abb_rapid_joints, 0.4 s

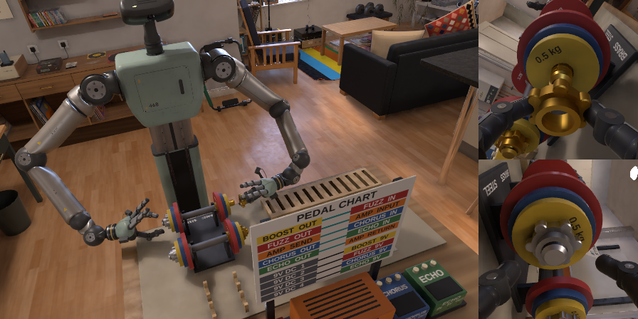R joints 20 61 -74 91 6 57 39, 402 -158 99, 20 98 4, -2 -4 100, 64, tips 0 -42 144, 23 103 129, 0 40 147, -23 98 133. L joints -2 47 -19 85 -61 47 29, 406 184 97, 18 -98 -5, -44 -4 -90, 39, tips 0 30 144, 23 -83 143, 0 -27 146, -23 -77 145. Torso joints 839. Base. Camera 1319 -76 980, -78 22 -59, 33 94 -8
T_ROB_R: MoveAbsJ [20.4,61.5,-74.2,90.8,6.3,57.0,38.7], vmax, fine, tool0;
T_ROB_R: g_MoveTo 64.2;
T_ROB_R: Set_thumb [0.0,-42.0,144.5];
T_ROB_R: Set_index [23.0,102.6,129.0];
T_ROB_R: Set_middle [0.0,39.9,146.5];
T_ROB_R: Set_ring [-23.0,97.7,133.4];
T_ROB_L: MoveAbsJ [-1.6,47.4,-19.4,84.9,-60.5,46.8,28.8], vmax, fine, tool0;
T_ROB_L: g_MoveTo 38.5;
T_ROB_L: Set_thumb [0.0,29.5,144.2];
T_ROB_L: Set_index [23.0,-83.0,143.3];
T_ROB_L: Set_middle [0.0,-26.7,145.8];
T_ROB_L: Set_ring [-23.0,-77.2,144.9];
Set_torso [839.2];
Set_base [0.0,0.0,0.0];

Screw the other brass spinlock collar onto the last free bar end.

T_ROB_R: MoveAbsJ [20.4,61.5,-74.2,90.7,6.2,57.1,38.7], vmax, fine, tool0;
T_ROB_R: g_MoveTo 65.5;
T_ROB_R: Set_thumb [0.0,-42.3,144.5];
T_ROB_R: Set_index [23.0,102.0,129.6];
T_ROB_R: Set_middle [0.0,40.2,146.5];
T_ROB_R: Set_ring [-23.0,102.3,128.8];
T_ROB_L: MoveAbsJ [-3.1,45.5,-18.4,88.1,-59.0,43.5,30.6], vmax, fine, tool0;
T_ROB_L: g_MoveTo 24.0;
T_ROB_L: Set_thumb [0.0,3.9,135.3];
T_ROB_L: Set_index [23.0,-83.8,142.9];
T_ROB_L: Set_middle [0.0,10.1,129.8];
T_ROB_L: Set_ring [-23.0,-77.3,144.9];
Set_base [0.0,-0.1,0.0];
